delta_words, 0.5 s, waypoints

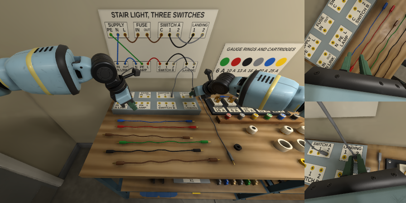R 247 389 507, -24 74 63, 94 2 34, 12. L -86 331 344, 30 93 20, 36 8 -93, 23. Base. Head 0 42. Camera 465, 0 67 74, 100 0 0

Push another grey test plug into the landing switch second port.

R right 1 down 22 tipaway 0 close 12 L right 0 B500500500 E500500
